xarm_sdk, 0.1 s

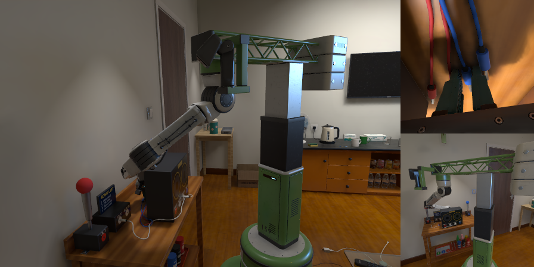R 520 -401 776, -21 -31 -93, 83 -56 0, 18. Base. Camera 940 788 1376, -54 -82 -20, -83 55 -3
arm.set_servo_cartesian([520.1, -401.2, 776.4, -179.8, 22.1, 55.9])
arm.set_gripper_position(160)
base.move(0.0, 0.0, 0.0)

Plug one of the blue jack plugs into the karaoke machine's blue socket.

arm.set_servo_cartesian([522.1, -398.7, 775.1, -179.8, 22.0, 56.0])
